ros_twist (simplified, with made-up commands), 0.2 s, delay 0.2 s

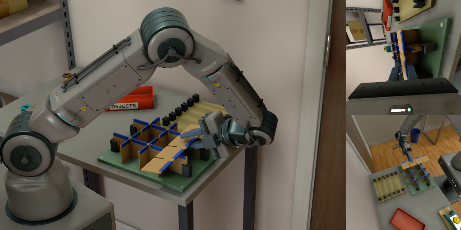R 449 -106 76, -17 89 -43, 7 -42 -90, 20. Base. Camera -489 -968 869, 62 61 -49, 68 -73 -4

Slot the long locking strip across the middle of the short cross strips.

twist: {linear: {x: 0.000, y: 0.000, z: 0.000}, angular: {x: 0.00, y: 0.00, z: 0.00}}
gripper: {position: 0.020}
cmd_vel: {linear: {x: 0.000, y: 0.000}, angular: {z: 0.00}}
